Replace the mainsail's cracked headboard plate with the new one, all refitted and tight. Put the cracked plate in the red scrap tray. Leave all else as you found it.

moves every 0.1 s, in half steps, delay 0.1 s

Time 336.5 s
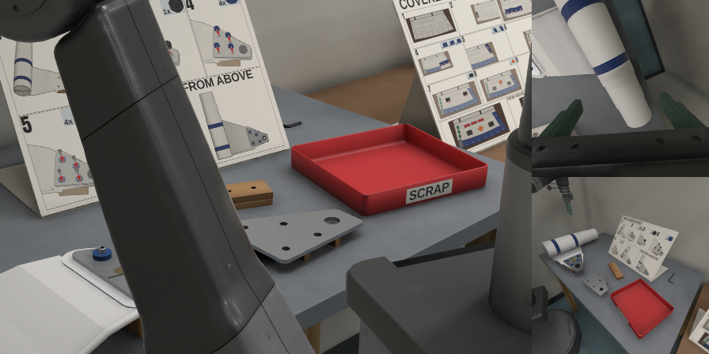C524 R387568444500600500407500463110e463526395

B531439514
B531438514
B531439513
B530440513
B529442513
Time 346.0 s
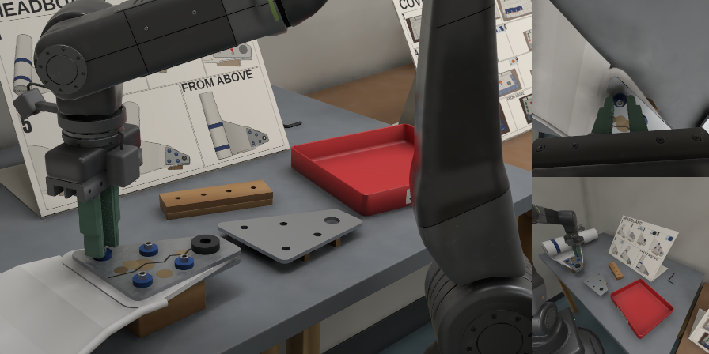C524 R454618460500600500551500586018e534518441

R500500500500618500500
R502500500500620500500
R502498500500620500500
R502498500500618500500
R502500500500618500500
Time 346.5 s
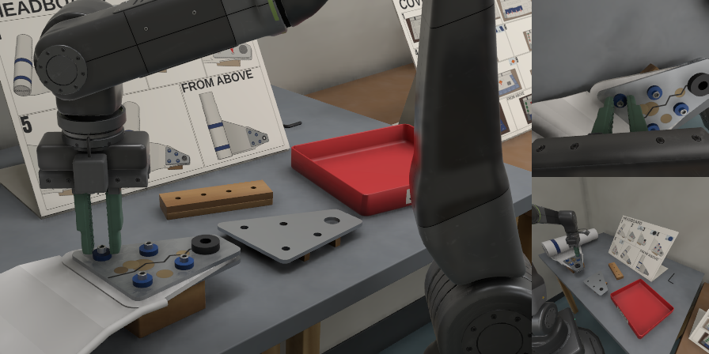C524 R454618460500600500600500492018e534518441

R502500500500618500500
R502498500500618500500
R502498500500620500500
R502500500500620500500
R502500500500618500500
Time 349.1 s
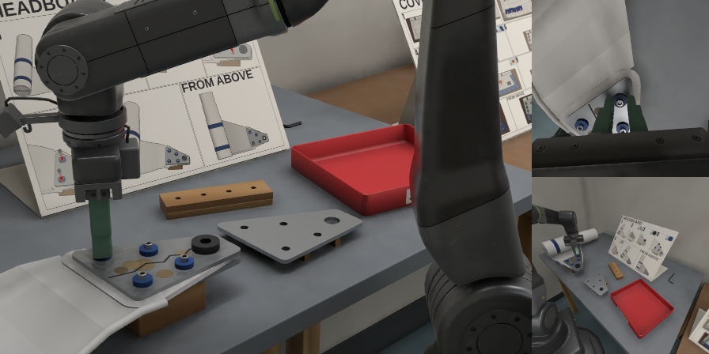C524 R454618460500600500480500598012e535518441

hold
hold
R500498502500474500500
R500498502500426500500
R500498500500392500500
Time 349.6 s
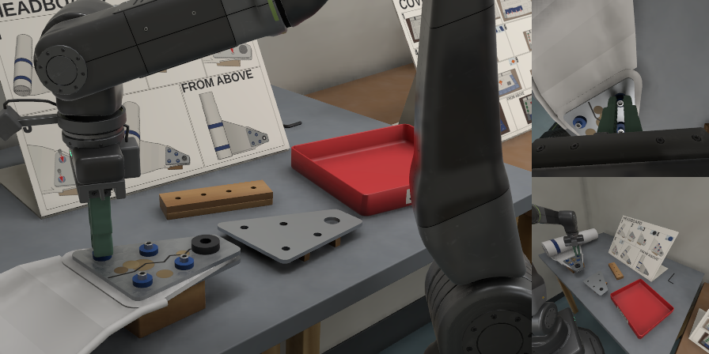C524 R454618460500600500466501594009e534518441

R500498500500382502500
R500498500500382502500
R500498500500382500500
R502498500500380500500
R502498500500380500500
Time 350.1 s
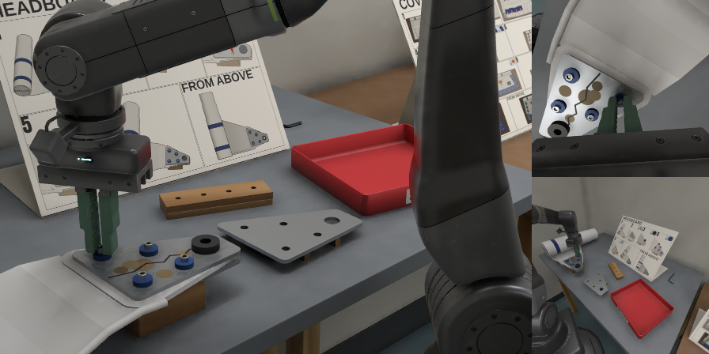C524 R454618460500600500401500512009e534518441

R502498500500382500500
R502498500500382502500
R502498500500382500500
R502498500500382500500
R502498500500380500500
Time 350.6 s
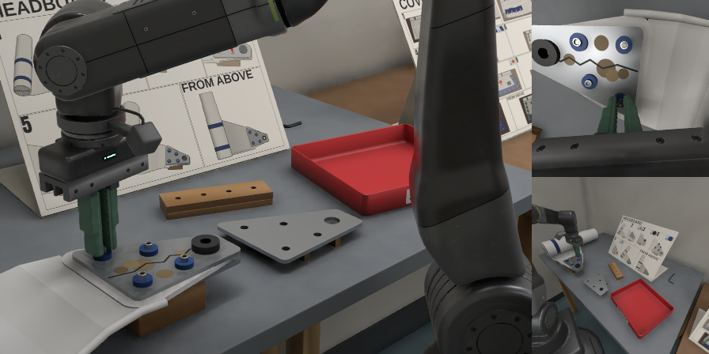C524 R454618460500600500446500416009e534518440

R502498500500380500500
R502498500500382500500
R504498501500382500500
R504498503500382500500
R502498502500382500500
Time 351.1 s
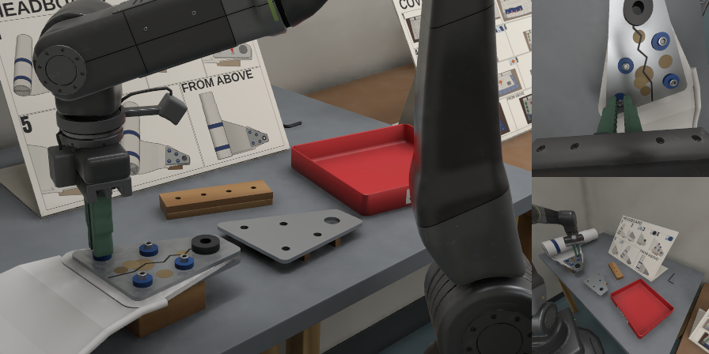C524 R454618460500600500552500414009e534518440

R502498502502380500500
R502498502502380502500
R502498502500382502500
R502498502500382500500
R502498502502382500500
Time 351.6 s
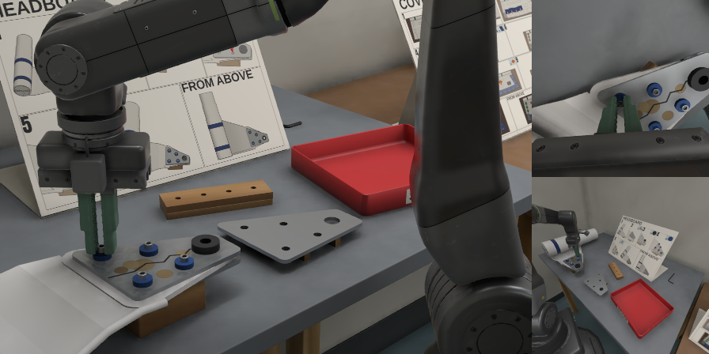C524 R454618460500600499600500509009e535518441

R502498502502382500500
R502498502500380500500
R502498502500380500500
R502498502500408502500
R500498502500456502500
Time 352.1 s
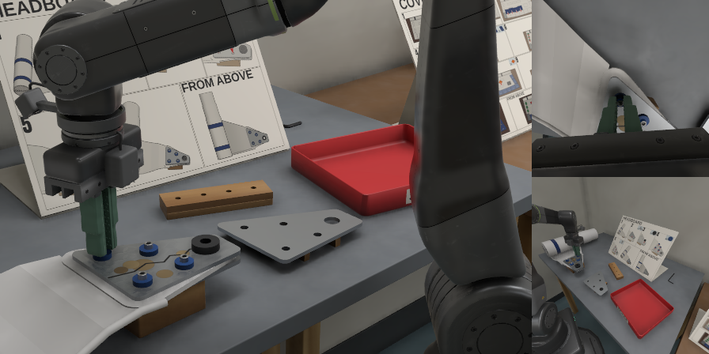C524 R454618460500600500538500593009e534518440

hold
hold
R500498502500500500510
R500498502500500500509
hold
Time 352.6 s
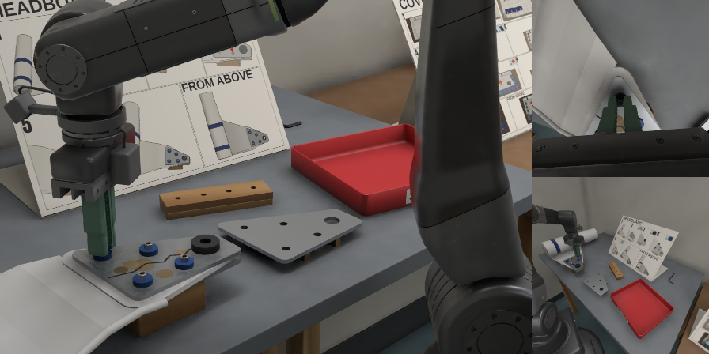C524 R454618460500600500527500596009e534518441

hold
R502500500500510500500
R502500500500550500500
R502500500500594500500
R502500500500616500500
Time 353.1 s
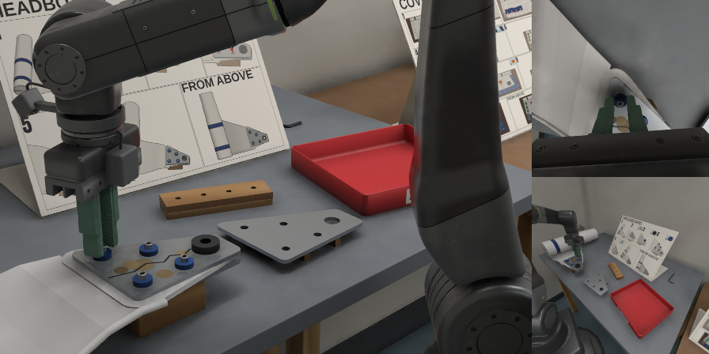C524 R454617460500600500551500586018e534518441

R502500500500618500500
R502498500500618500500
R502498500500620500500
R502498500500620500500
R502500500500618500500
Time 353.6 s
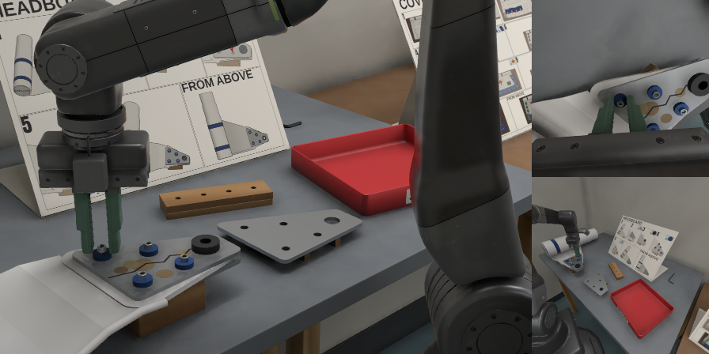C524 R454617460500600500600500492018e535518441

R502500500500618500500
R502498500500618500500
R502498500500618500500
R500498502500618500500
R500500502500620500500
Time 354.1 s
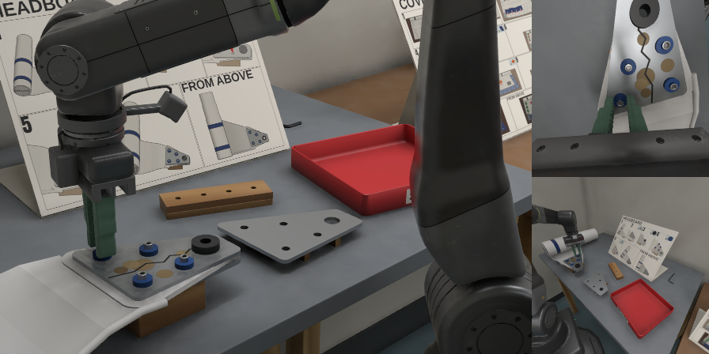C524 R454617460500600500538500407018e535518440

R502500500500620500500
R502500500500618500500
R502498500500618502500
R502498500500618502500
R502498500498618500500
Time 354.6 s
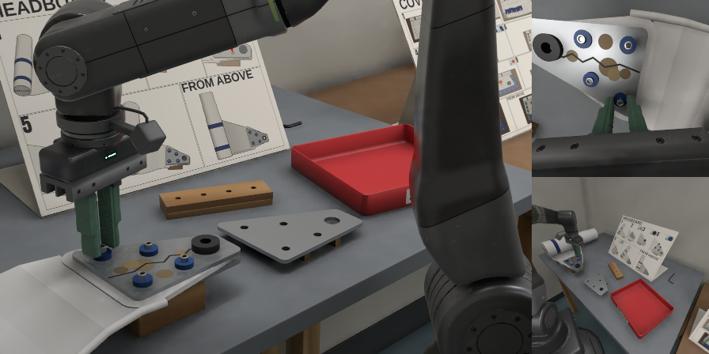C524 R454617460500600501433500426018e534518440

R502500500498620500500
R502500500500620500500
R502500500500618500500
R502498500500618500500
R502498500500618500500
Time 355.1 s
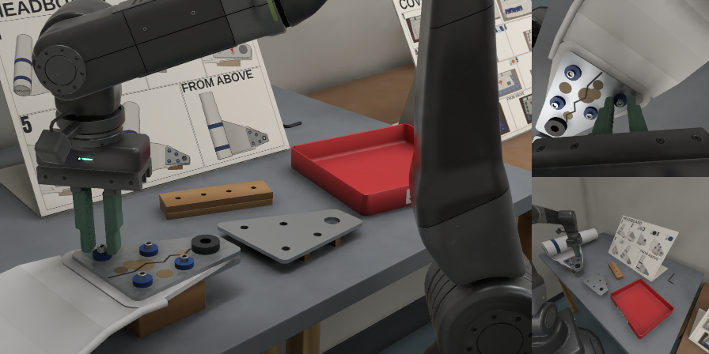C524 R454618460500600500404500527018e534518440

R502500500500618502500
R502500500500620502500
R502498500500612500500
R500498500500568500500
R500500502500524500500
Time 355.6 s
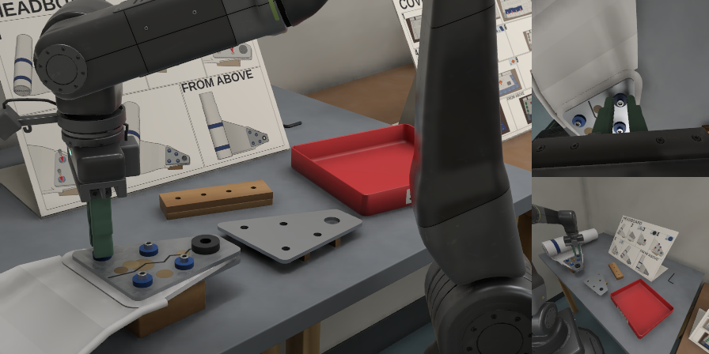C524 R454617460500600500476500597018e534518440

hold
hold
R502498500500500500482
hold
hold
R502500500
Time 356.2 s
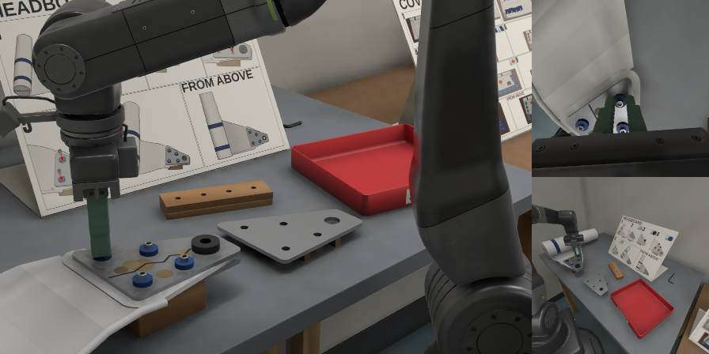C524 R454617460500600500480500598009e534518441

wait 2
R502500502500492500500
R502500502500450500500
R502500502500406500500
R502500502500384500500
R502500502500380500500
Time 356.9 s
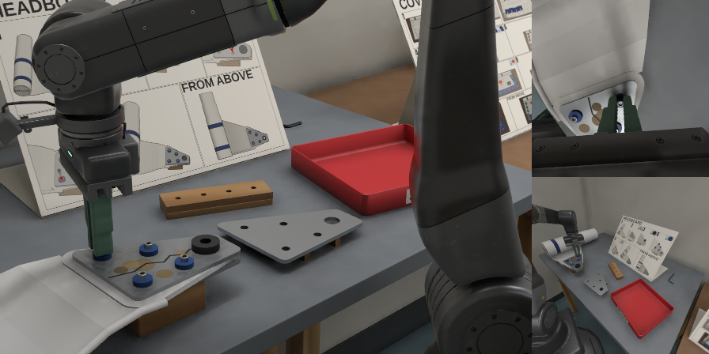C524 R454617460500600500447500585008e534518440

R502500502500380500500
R502500502500380502500
R502500502500380502500
R502500502502380500500
R502500502502380500500
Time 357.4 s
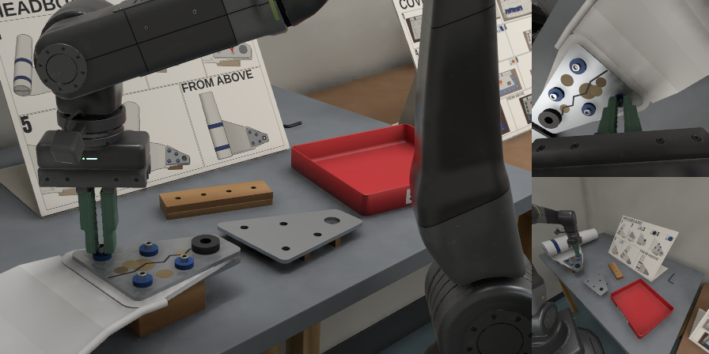C524 R454617460500600499401500490008e535518441

R500500502500380500500
R500500502500382500500
R500500502500382500500
R500500502502382502500
R500500502500382502500
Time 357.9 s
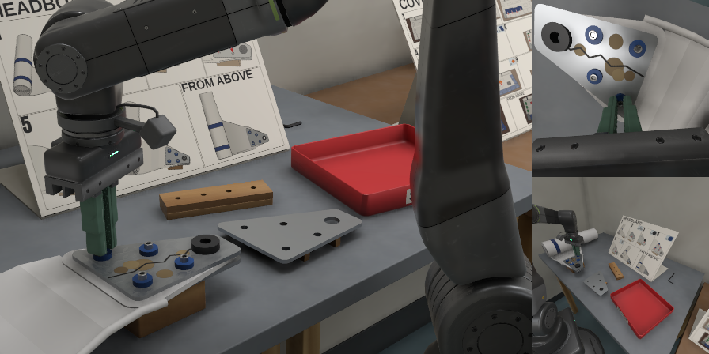C524 R454617460500600500466500406008e534518441

R500500502500380500500
R500500502502380500500
R500500502502382502500
R500500500500382502500
R500500500500382500500
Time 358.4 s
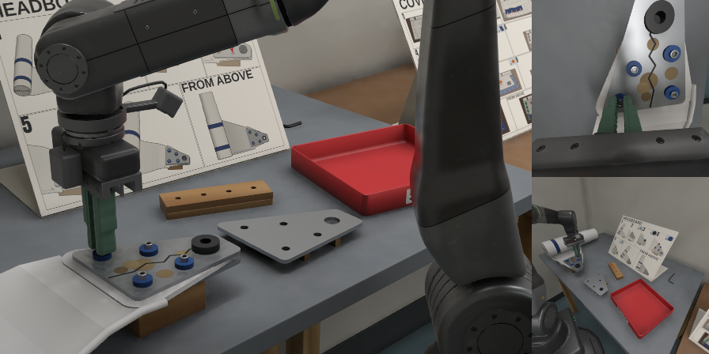C524 R454617460500600500569500428008e535518441

R500500500500380500500
R500500500500380500500
R500500500500382500500
R502500500500382502500
R502500500500382502500
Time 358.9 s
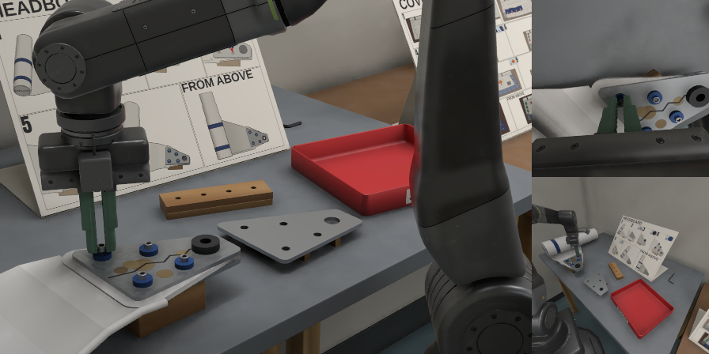C524 R454617460500600500595500531008e534518441

R502500500500382500500
R502500500500388500500
R502500500500430500500
R502500500500476500500
hold
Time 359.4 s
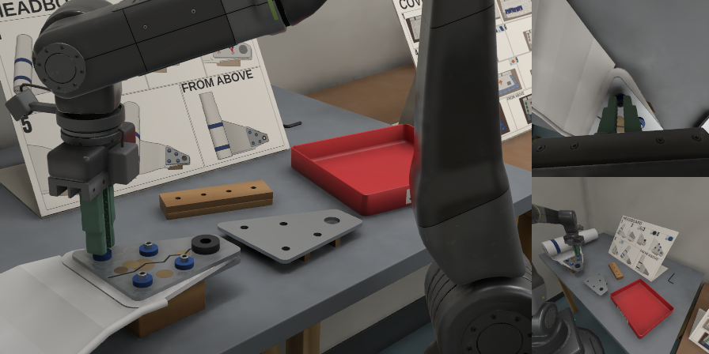C524 R454617460500600500529500596008e534518441

hold
hold
R502500500500500500510
hold
hold
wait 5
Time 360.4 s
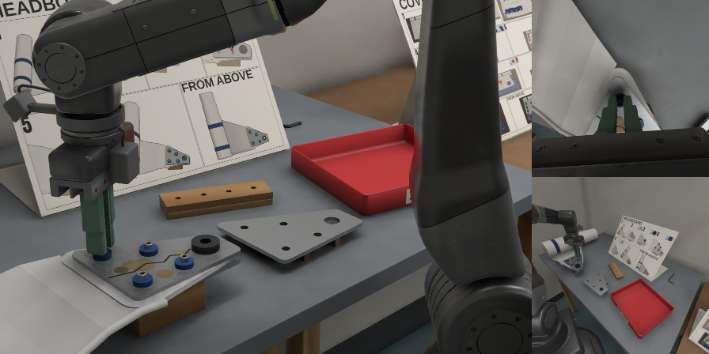C524 R454617460500600500528500596018e534518441

R502498502500508500500
R502498502500550500500
R502500500500594500500
R502500500500614500500
R502498500500618500500
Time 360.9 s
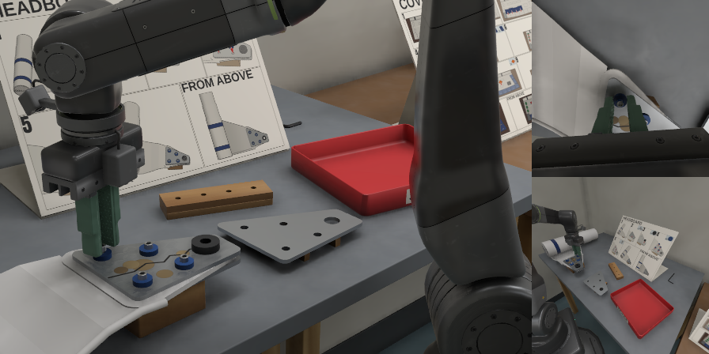C524 R454617460500600500560500580018e534518441

R502498500500618500500
R502498500500618500500
R502500500500618500500
R502500500500618500500
R500500500500618500500
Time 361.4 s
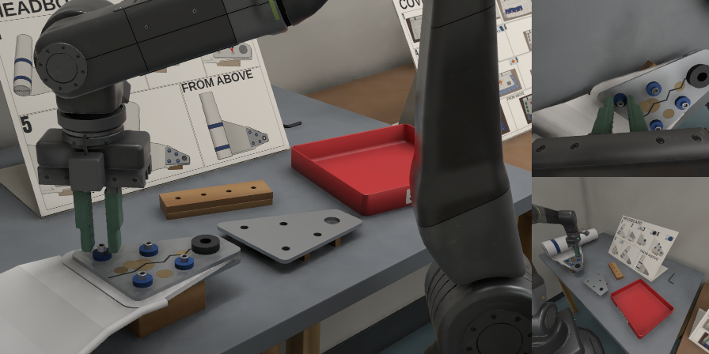C524 R454617460500600500598500482018e535518441

R500498500500618500500
R502498500500618500500
R502500500500618500500
R502500500500618500500
R502500502500618500500
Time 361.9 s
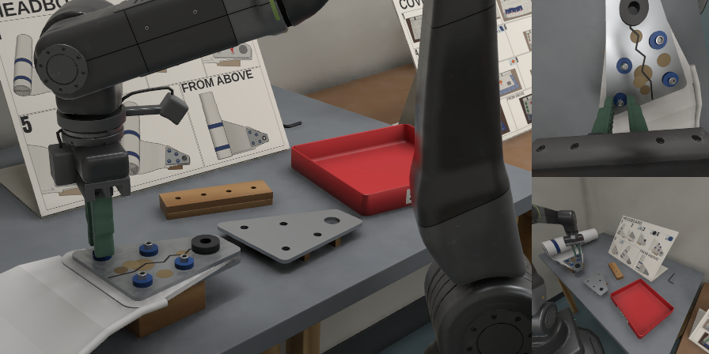C524 R454617460500600500528500404018e535518440

R502498502500618500500
R502498500500620500500
R502498500500620502500
R502500500500618502500
R502500500498618500500
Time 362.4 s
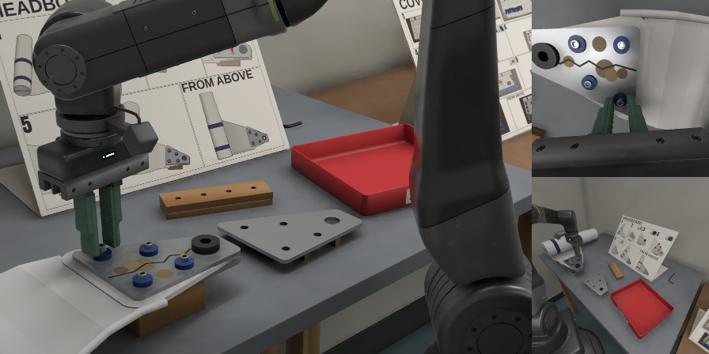C524 R454617460500600501426500433018e535518440

R502500500498618500500
R502498500500618500500
R502498500500618500500
R502500500500618500500
R502500500500618500500
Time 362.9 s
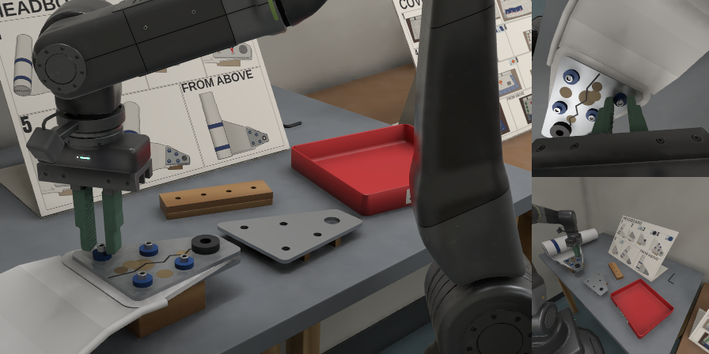C524 R454617460500600500407500537018e534518441

R502500500500618500500
R502498500500610500500
R502498500500570500500
hold
hold
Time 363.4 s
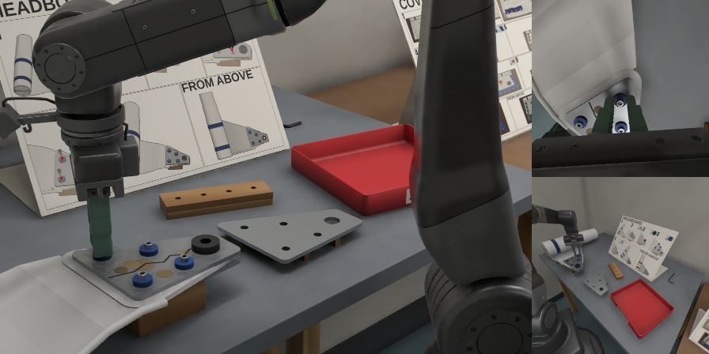C524 R454617460500600500477500597018e534518441

hold
R502500500500500502482
hold
R502500502500500500500
hold
hold
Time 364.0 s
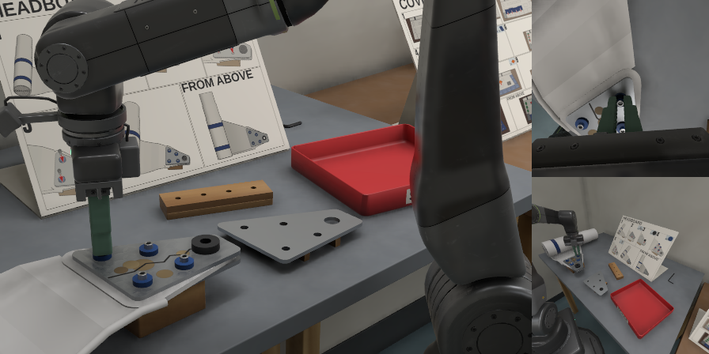C524 R454617460500600499478500598009e535518441

hold
R500498500500474500500
R500498500500426500500
R502498500500392500500
R502498500500382502500
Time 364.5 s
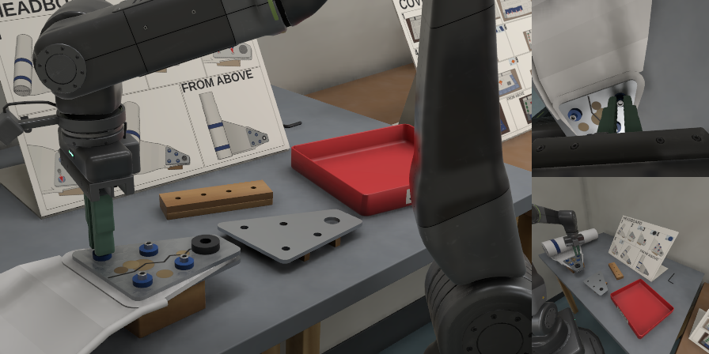C524 R454617460500600500445500584009e534518441

R502498500500382500500
R502498500500382500500
R502498500500382500500
R502498500500382500500
R502498500500382500500
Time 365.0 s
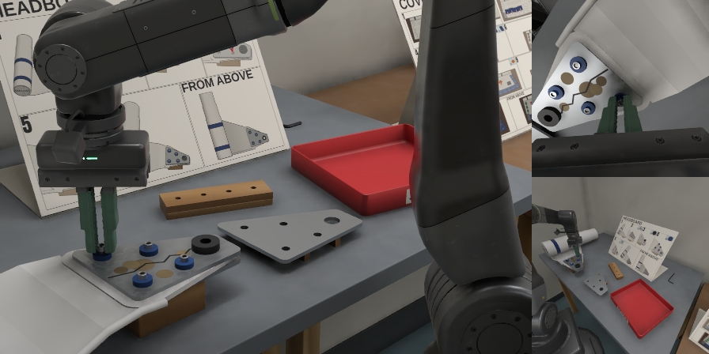C524 R454617460500600500401500488009e534518440

R502498500500382500500
R502498500500382500500
R502498500500382500500
R502498500500382500500
R502498500500382500500
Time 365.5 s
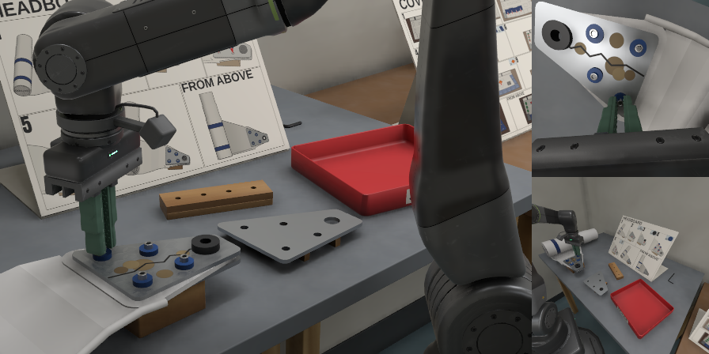C524 R454617460500600500467500406009e535518440

R502498500500382500500
R502498500500382500500
R502498500500382500500
R502498502500382500500
R502498502500380500500
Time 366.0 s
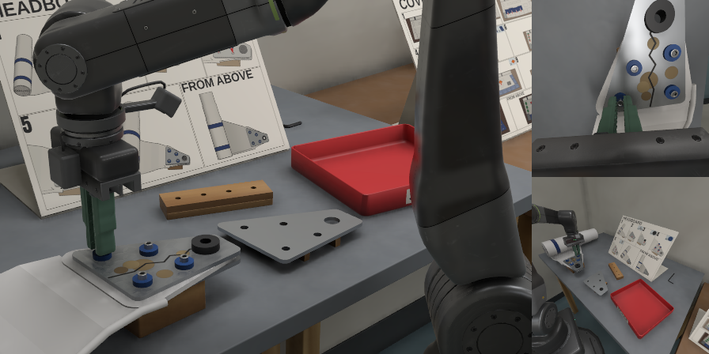C524 R454617460500600500570500428009e535518440

R502498502500380500500
R502498502500382500500
R502498502500382500500
R502498502500382502500
R502498502500382502500
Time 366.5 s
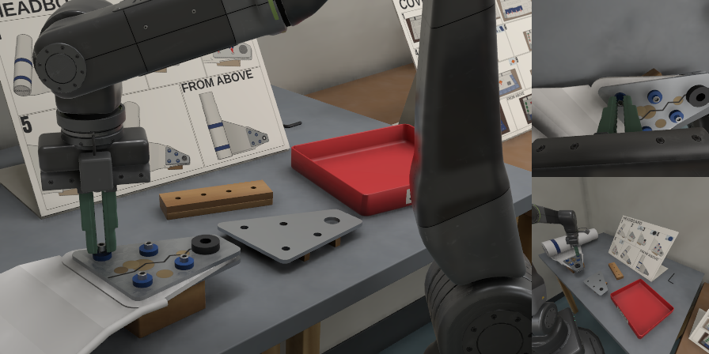C524 R454617460500600500595500531009e535518440

R502498502500382500500
R502498502502382500500
R502498502502408502500
R502498502500456500500
R502498502500488500500
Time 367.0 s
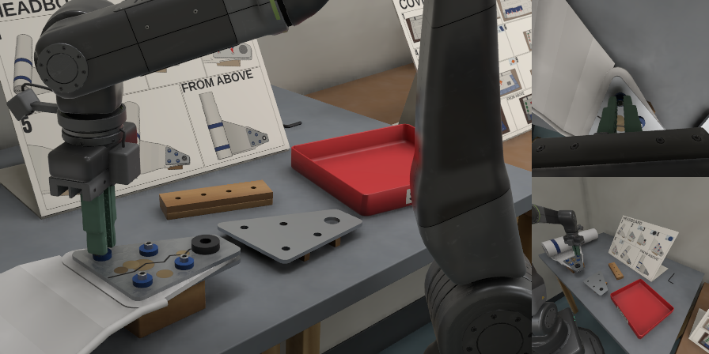C524 R454617460500600500529500596009e535517440

hold
hold
R502498502500502500519
hold
hold
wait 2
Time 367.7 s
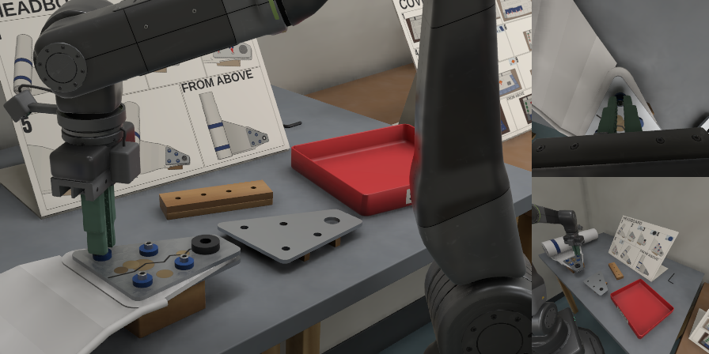C524 R454617460500600500527500596012e535518441

hold
R500500500500526500500
R500500500500574500500
R502500500500606500500
R502500500500616500500
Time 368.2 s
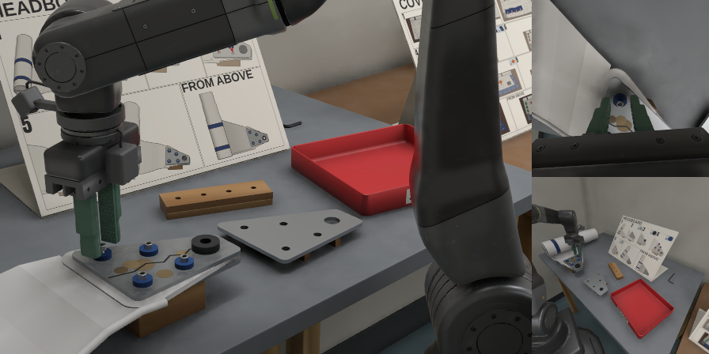C524 R454617460500600500551500586028e534518441

R502498500500618500500
R502498500500618500500
R502498500500618500500
R502500500500618500500
R502500500500618500500
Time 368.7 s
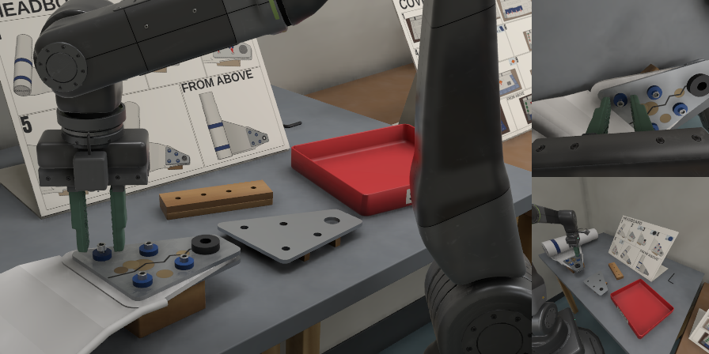C524 R454617460500600500600500494028e535518441

R502500500500618500500
R502500500500618500500
R502504500500618500500
R500508500500618500500
R500510500500618500500
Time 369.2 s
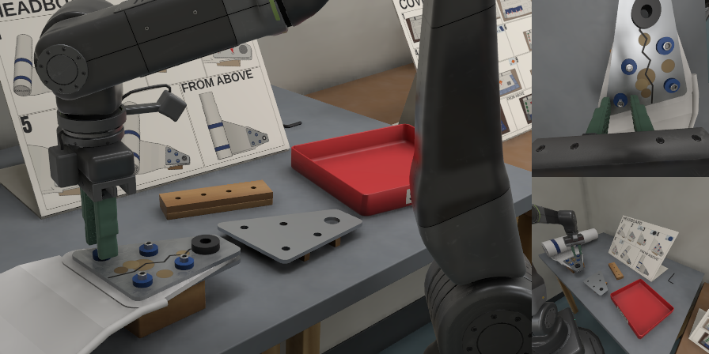C524 R454618460500600500539500408028e535518440

R502508500500592502500
R502504500500544502500
hold
hold
R502498502500500500472
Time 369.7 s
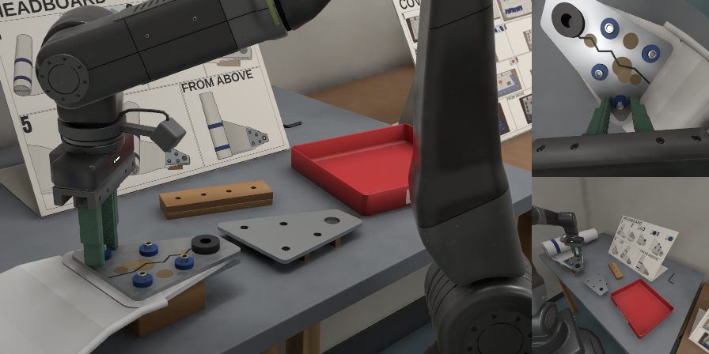C524 R454619460499600500476500403028e534518440

hold
hold
hold
hold
R502494500
R502490500500492500500
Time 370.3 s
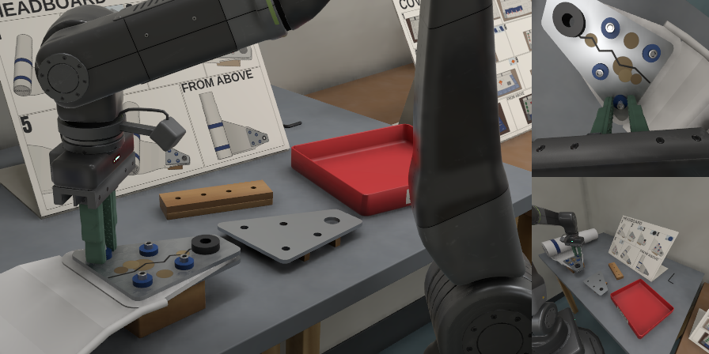C524 R454619460500600500476500403020e534518440

R502492500500450500500
R502496500500406500500
R502496500500388500500
R502496500500384500500
R502496500500382500500
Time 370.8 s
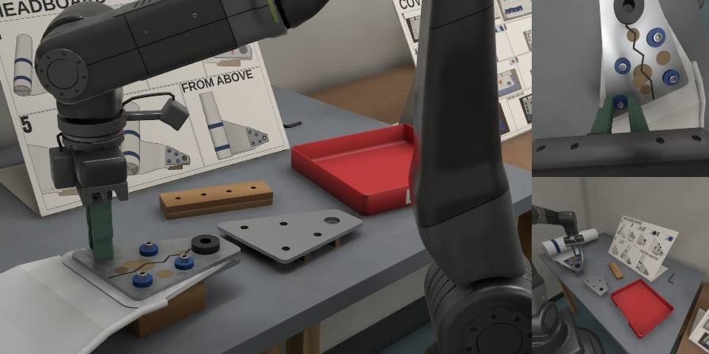C524 R454618460500600500543500410020e534518440

R502496500500382500500
R502496500502382500500
R502496500502382500500
R502496500500382500500
R502496502500382500500
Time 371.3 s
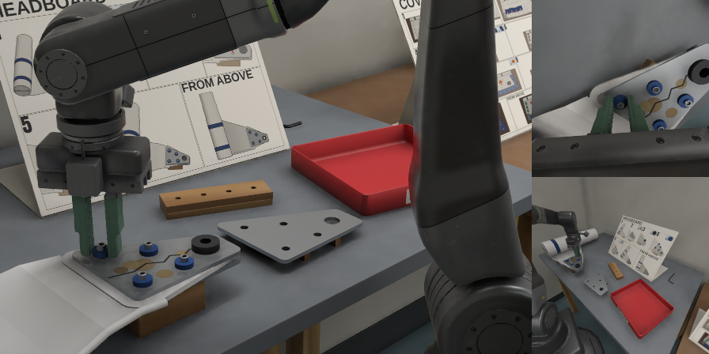C524 R454618460500600500600500499020e534518440

R502496502500382502500
R502496500500382502500
R502498500500382500500
R502496500500390500500
R504484503500434500500
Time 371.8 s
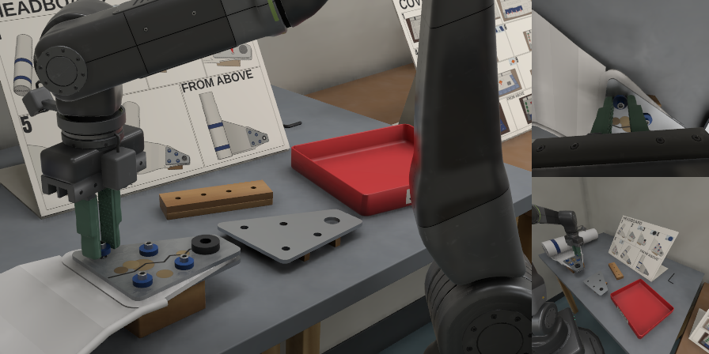C524 R454618460500600500546500589020e534518441

R507470509500484500500
R522470531500530500500
R538480556500564500500
R554490576500586500500
R560496587500596500500
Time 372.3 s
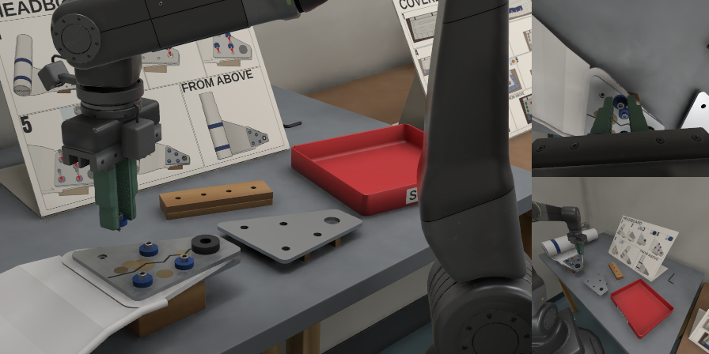C524 R459612469500600499558501581020e539517442

R562500592500600498500
R560500591502602498500
R560500589502602498500
R562500590500600498500
R562502592500600498500
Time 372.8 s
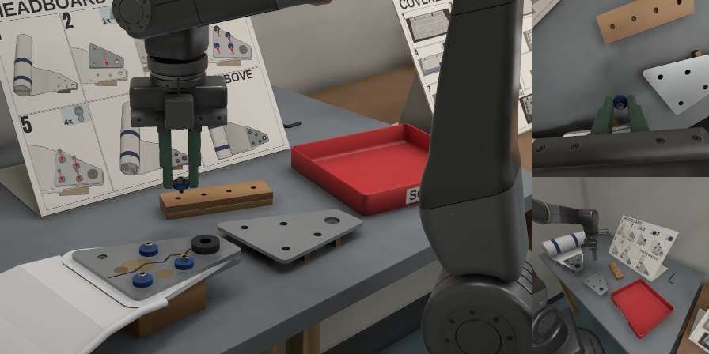C524 R475612493499600499600501501020e545516444

R560502591502602498500
R560502591502602498500
R560504589500600498500
R557512583500594498500
R548524572502582498500
